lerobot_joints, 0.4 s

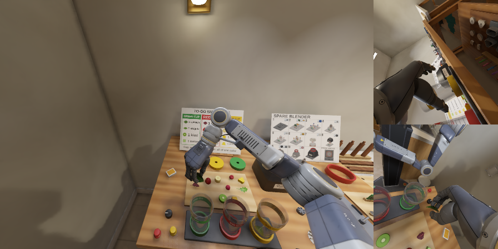R joints 15 83 -64 71 110 -102 -71, 437 -5 205, 0 -1 -100, -68 73 -1, 12, tips 15 33 124, 23 60 125, 6 60 125, -10 40 63, -22 40 57. L joints -51 22 -53 83 -61 -69 -4, 280 -256 65, 98 1 -18, -1 100 0, 96, tips 15 12 123, 21 -106 124, 4 -106 125, -13 -107 122, -27 -102 104. Torso joints 607. Base. Camera 123 8 613, 86 8 -50, 9 -100 0
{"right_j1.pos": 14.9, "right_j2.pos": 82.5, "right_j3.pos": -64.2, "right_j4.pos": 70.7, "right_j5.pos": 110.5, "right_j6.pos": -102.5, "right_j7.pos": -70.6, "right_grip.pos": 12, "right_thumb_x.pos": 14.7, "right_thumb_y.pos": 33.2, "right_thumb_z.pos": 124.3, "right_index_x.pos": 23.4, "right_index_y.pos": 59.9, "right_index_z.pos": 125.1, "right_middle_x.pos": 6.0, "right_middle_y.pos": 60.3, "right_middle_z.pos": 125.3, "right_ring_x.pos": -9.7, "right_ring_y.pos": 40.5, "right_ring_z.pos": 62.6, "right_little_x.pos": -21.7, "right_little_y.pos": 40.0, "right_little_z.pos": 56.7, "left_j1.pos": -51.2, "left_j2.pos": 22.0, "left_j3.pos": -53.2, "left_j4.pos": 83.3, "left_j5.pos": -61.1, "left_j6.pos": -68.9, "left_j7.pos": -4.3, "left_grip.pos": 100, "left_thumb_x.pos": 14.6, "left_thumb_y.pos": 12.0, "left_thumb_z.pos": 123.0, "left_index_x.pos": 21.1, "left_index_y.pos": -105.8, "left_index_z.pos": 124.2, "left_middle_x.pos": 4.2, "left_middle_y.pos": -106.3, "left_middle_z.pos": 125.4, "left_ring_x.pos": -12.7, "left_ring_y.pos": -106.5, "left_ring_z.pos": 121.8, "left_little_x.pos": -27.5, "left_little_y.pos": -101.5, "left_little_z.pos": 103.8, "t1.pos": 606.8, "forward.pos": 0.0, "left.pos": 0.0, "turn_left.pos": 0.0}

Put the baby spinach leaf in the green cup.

{"right_j1.pos": 27.6, "right_j2.pos": 78.4, "right_j3.pos": -63.7, "right_j4.pos": 95.8, "right_j5.pos": 107.5, "right_j6.pos": -91.6, "right_j7.pos": -43.4, "right_grip.pos": 0, "right_thumb_x.pos": 14.8, "right_thumb_y.pos": 36.2, "right_thumb_z.pos": 123.6, "right_index_x.pos": 23.8, "right_index_y.pos": 59.0, "right_index_z.pos": 125.3, "right_middle_x.pos": 6.0, "right_middle_y.pos": 58.2, "right_middle_z.pos": 124.5, "right_ring_x.pos": -9.8, "right_ring_y.pos": 40.5, "right_ring_z.pos": 62.8, "right_little_x.pos": -21.4, "right_little_y.pos": 40.1, "right_little_z.pos": 56.6, "left_j1.pos": -51.2, "left_j2.pos": 22.0, "left_j3.pos": -53.2, "left_j4.pos": 83.2, "left_j5.pos": -61.2, "left_j6.pos": -68.9, "left_j7.pos": -4.1, "left_grip.pos": 100, "left_thumb_x.pos": 14.7, "left_thumb_y.pos": 11.7, "left_thumb_z.pos": 123.3, "left_index_x.pos": 20.7, "left_index_y.pos": -105.6, "left_index_z.pos": 124.0, "left_middle_x.pos": 4.2, "left_middle_y.pos": -106.2, "left_middle_z.pos": 125.3, "left_ring_x.pos": -12.8, "left_ring_y.pos": -106.6, "left_ring_z.pos": 121.7, "left_little_x.pos": -28.1, "left_little_y.pos": -104.5, "left_little_z.pos": 101.9, "t1.pos": 608.0, "forward.pos": 0.0, "left.pos": 0.0, "turn_left.pos": 0.0}
